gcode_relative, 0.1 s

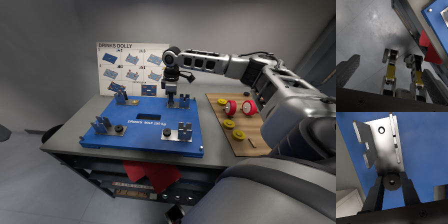R 479 -314 920, 0 0 -100, -79 61 0, 29. L 359 179 1108, 0 0 -100, 0 -100 0, 110. Base. Head -34 42. Camera 110 -47 1257, 62 -42 -67, -56 -83 0

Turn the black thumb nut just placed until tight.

T1 G91 G1 X0.0 Y0.0 Z0.0 A0.0 B0.0 C0.0 S41.6
